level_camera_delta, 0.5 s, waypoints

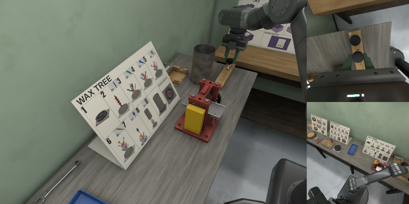R 372 540 858, 0 100 0, 80 0 -61, 34. Camera 626, -3 69 72, 100 5 0

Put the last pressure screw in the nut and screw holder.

R499513499500500500490
